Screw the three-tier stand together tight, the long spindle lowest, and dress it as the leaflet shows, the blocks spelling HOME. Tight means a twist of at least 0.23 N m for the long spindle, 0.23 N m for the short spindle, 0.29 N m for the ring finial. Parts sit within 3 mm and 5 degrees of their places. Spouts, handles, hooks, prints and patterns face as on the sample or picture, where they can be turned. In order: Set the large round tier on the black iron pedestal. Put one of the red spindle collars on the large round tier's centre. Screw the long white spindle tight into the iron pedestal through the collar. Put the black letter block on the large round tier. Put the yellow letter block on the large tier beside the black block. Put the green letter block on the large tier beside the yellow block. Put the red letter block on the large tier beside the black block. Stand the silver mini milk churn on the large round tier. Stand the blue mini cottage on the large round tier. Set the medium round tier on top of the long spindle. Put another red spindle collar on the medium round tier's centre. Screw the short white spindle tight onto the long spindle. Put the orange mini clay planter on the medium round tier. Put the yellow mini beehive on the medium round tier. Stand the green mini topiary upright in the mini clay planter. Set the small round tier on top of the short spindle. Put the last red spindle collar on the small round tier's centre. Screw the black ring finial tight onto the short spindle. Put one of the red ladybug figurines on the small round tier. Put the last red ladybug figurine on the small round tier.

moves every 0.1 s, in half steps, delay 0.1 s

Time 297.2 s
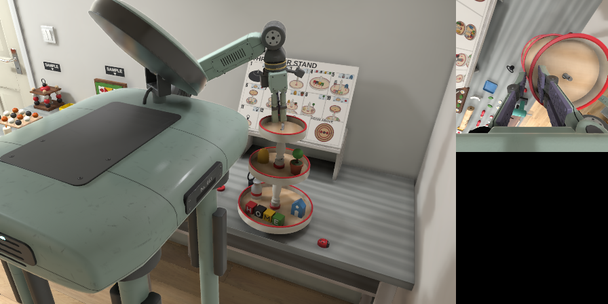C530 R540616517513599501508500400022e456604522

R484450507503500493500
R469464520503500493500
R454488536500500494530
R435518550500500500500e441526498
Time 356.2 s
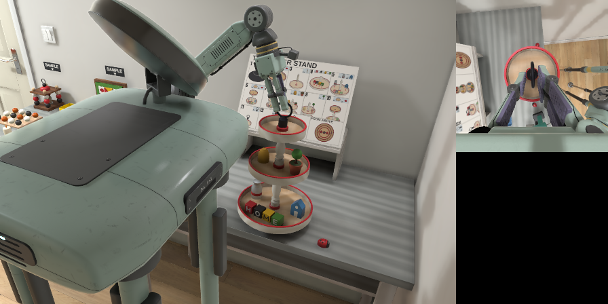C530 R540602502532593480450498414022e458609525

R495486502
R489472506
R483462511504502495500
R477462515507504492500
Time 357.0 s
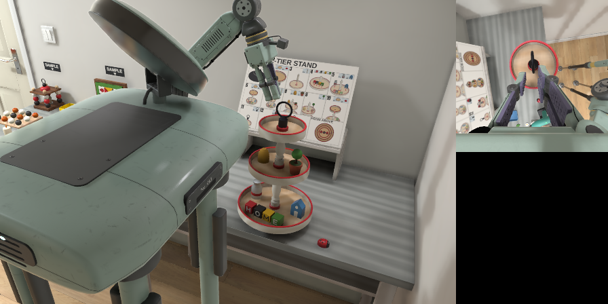C530 R533596506535592484446506416022e452606522

R440590526507516520500e433520485
R440596526507516520500e431518479
R443594525505514519500e433514474
R442598527506514517500e434512470
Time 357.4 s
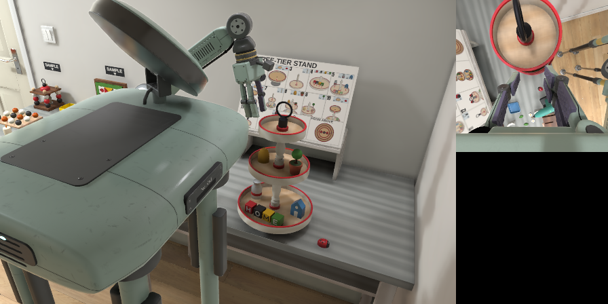C530 R523610510524596486438504422046e438610518

R445598526506516517500e442516473
R445598526507516516500e443514469
R447598525505516515500e448520473
R448598523506514513500e450512468
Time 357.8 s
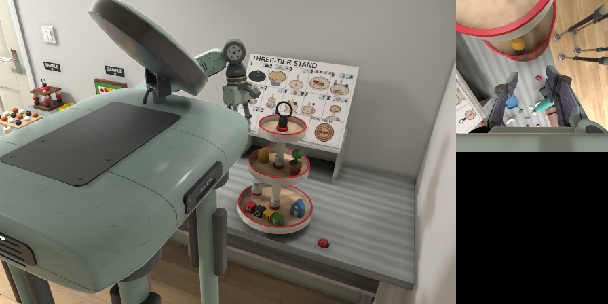C530 R510633516509599489429499430052e425613512

R448600523506514513500e456520474
R450598523506514513500e461516474
R453600522506516513500e465512474
R456600519506516513500e472520483
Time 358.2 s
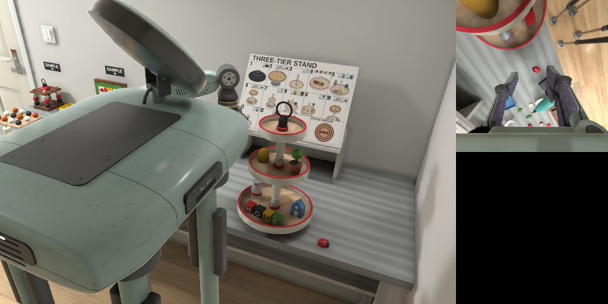C530 R501651521500600492423495437052e415617507

R461602517504514512500e480536496
R468604515504514512500e487544506
R479594511505512510500e495534507
R488580504503512510500
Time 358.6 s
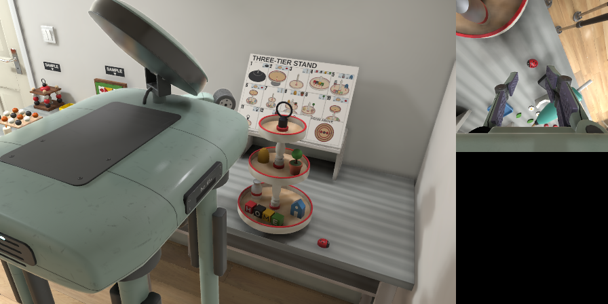C530 R492675525490599495416489446052e411624505

R495554502502508507500
R497536501502506505500
R500516500
hold
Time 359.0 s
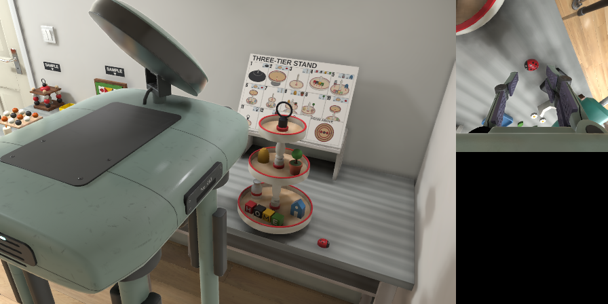C530 R490688526484599498414485451052e411628507

hold
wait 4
R499498502
hold
hold
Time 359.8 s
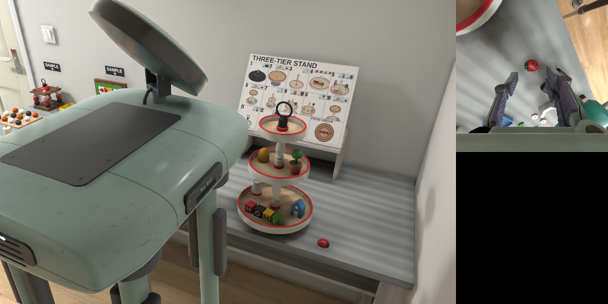C530 R490688526484599498414485452052e411628507

hold
R498512499
R496526499500498500500
R494544500
R492552499
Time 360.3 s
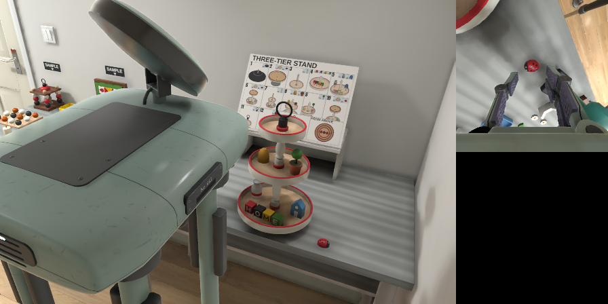C530 R489691526484599498414485451052e411629507

R492546499
R494532498
hold
R498504499
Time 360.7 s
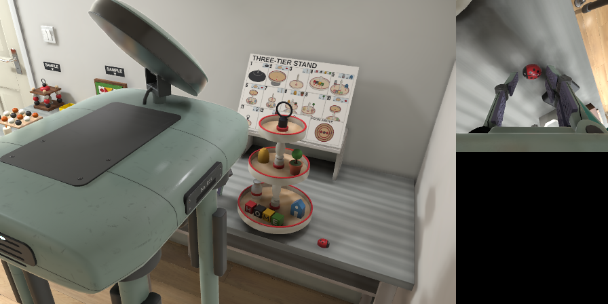C530 R488700526484599498414485451052e410633507

R500500500
R500500500500500500479
hold
hold
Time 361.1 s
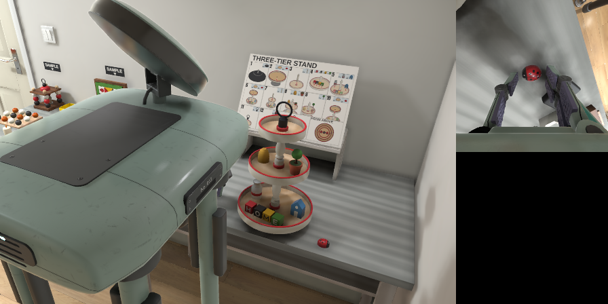C530 R488700526484599498414485451051e410634507

hold
hold
hold
hold
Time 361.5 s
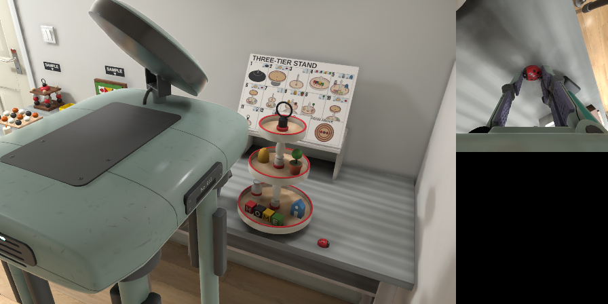C530 R488700526484599498414485451035e410634507

R500500500500500500496
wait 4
R502484501
R506468502
R508460501500494500500
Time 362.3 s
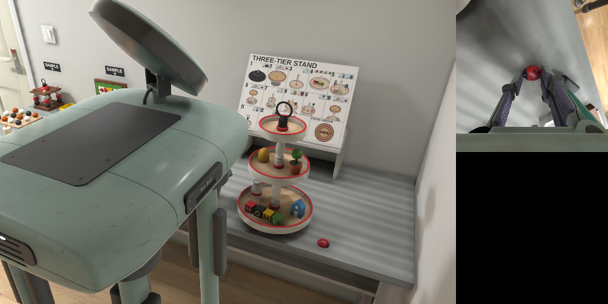C530 R488698526484599498414485451035e410633507

R506460500500486500500
R506462500503474499500
R505464498503464499500
R504468495503460499500
